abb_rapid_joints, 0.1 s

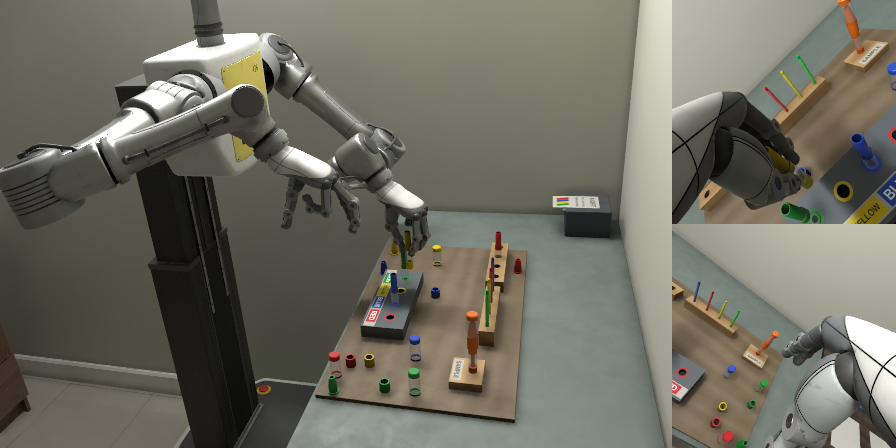R joints -17 87 31 133 -104 73 -141, 409 -387 325, 0 0 -100, 100 0 0, 104, tips 9 -10 133, 26 112 135, 7 113 135, -11 43 71. L joints 46 12 -72 113 10 -98 76, 506 -114 137, 3 0 -100, -97 24 -3, 7, tips 16 -38 134, 26 -62 135, 7 -60 135, -11 -47 61. Torso joints 850. Camera 770 -1354 793, -29 86 -42, 95 28 -10
T_ROB_R: MoveAbsJ [-17.0,86.9,30.6,132.7,-104.4,72.6,-141.5], vmax, fine, tool0;
T_ROB_R: g_MoveTo 103.7;
T_ROB_R: Set_thumb [8.8,-10.1,133.0];
T_ROB_R: Set_index [25.8,112.2,135.0];
T_ROB_R: Set_middle [6.5,112.7,135.4];
T_ROB_R: Set_ring [-11.2,43.4,71.3];
T_ROB_L: MoveAbsJ [46.5,12.2,-71.7,113.1,10.2,-98.3,75.9], vmax, fine, tool0;
T_ROB_L: g_MoveTo 7.0;
T_ROB_L: Set_thumb [16.5,-37.9,134.1];
T_ROB_L: Set_index [26.2,-62.1,135.5];
T_ROB_L: Set_middle [7.1,-59.9,135.4];
T_ROB_L: Set_ring [-10.7,-46.6,60.5];
Set_torso [850.3];

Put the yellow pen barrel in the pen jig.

T_ROB_R: MoveAbsJ [-17.0,86.9,30.4,132.8,-104.5,72.5,-141.4], vmax, fine, tool0;
T_ROB_R: Set_thumb [8.8,-9.9,133.1];
T_ROB_R: Set_index [25.9,112.2,134.9];
T_ROB_R: Set_ring [-11.8,43.7,71.9];
T_ROB_L: MoveAbsJ [45.5,11.3,-75.5,111.0,8.9,-93.2,75.5], vmax, fine, tool0;
T_ROB_L: g_MoveTo 0.0;
T_ROB_L: Set_thumb [17.5,-47.1,131.8];
T_ROB_L: Set_index [24.7,-57.1,133.5];
T_ROB_L: Set_middle [6.8,-55.2,133.4];
T_ROB_L: Set_ring [-10.7,-46.7,60.6];
Set_torso [851.5];
